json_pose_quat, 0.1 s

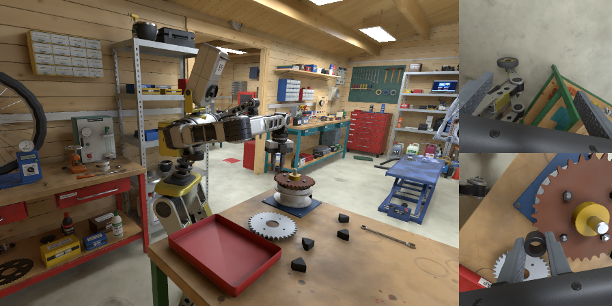R 447 -57 175, 1 0 -100, 88 47 1, 27. L 241 437 212, 0 0 -100, 98 -19 0, 110. Base. Camera 503 -1074 500, -25 93 -26, 96 27 3
{"right": {"position": [0.447, -0.057, 0.175], "rotation": [0.004, 0.515, 0.857, 0.001], "gripper": 0.027}, "left": {"position": [0.241, 0.437, 0.212], "rotation": [0.001, -0.773, -0.635, 0.001], "gripper": 0.110}, "base": [0.000, 0.000, 0.000]}

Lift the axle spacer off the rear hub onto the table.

{"right": {"position": [0.399, -0.081, 0.139], "rotation": [0.000, 0.697, 0.717, -0.001], "gripper": 0.000}, "left": {"position": [0.241, 0.437, 0.213]}}
